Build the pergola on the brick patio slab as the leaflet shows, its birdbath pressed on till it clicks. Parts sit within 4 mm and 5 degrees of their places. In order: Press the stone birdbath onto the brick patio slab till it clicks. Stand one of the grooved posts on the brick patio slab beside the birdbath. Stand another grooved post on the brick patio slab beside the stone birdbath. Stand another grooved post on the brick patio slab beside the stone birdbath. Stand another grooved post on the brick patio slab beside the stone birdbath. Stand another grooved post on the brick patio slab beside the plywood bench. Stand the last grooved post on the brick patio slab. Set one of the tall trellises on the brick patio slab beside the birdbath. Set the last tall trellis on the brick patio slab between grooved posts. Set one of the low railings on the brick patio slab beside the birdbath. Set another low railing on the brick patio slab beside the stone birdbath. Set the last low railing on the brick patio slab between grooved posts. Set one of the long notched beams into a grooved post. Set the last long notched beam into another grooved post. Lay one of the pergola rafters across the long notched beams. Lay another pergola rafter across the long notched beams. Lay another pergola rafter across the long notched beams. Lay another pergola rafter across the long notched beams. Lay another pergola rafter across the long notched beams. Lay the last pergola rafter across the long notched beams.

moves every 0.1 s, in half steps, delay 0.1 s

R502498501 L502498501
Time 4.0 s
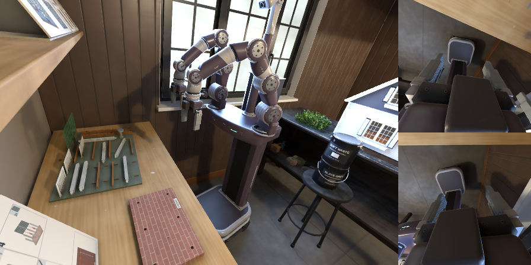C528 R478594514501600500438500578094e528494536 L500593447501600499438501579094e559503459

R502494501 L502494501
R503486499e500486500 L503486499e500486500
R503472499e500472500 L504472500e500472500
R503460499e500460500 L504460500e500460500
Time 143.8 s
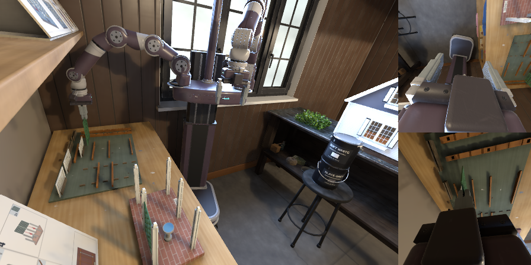C528 R357613475500600500591500540002e406507488 L538554425501600500401501486094e558463482

R502512501
R502524501
R502528501
R502524501500500500507
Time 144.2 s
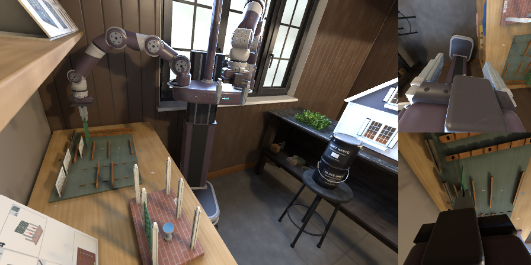C528 R357616475500600500591500540002e405509488 L538554425501600500401501486094e558463482

R501512503
hold
hold
hold
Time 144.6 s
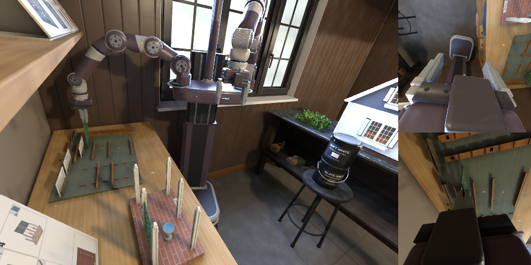C528 R357618475500600500591500540002e405511487 L538554425501600500401501486094e558463482

R504480502500500500490
R508458506
R534456518
R566470533
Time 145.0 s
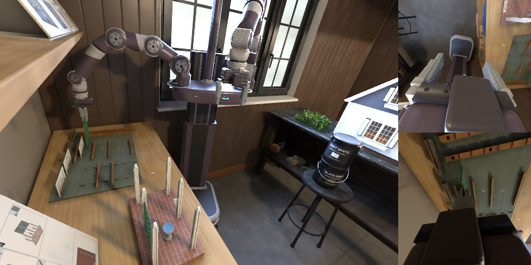C528 R357615475499600500591501541002e406507488 L538554425501600500401501486094e558463482

R593482541
R602484537501498498500
R601472505
R591454470
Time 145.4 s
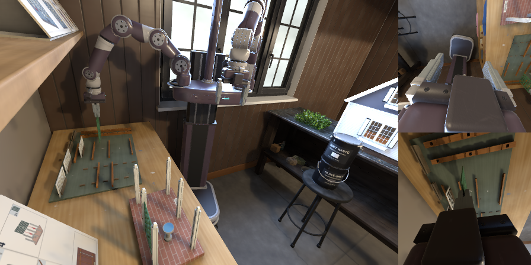C528 R374610482499600500591501541002e412494491 L538554425501600500401501486094e558463482

R583442441503498499500
R573438428
R569436424503496499500
R567436423
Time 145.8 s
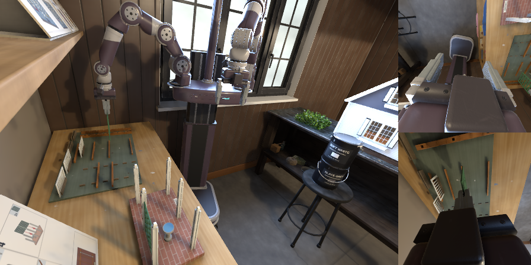C528 R392598470498600502591501542002e428479483 L538554425501600500401501486094e558463482

R567436423501498498500
R567436423501498498500
R567436423501496498500
R569436424
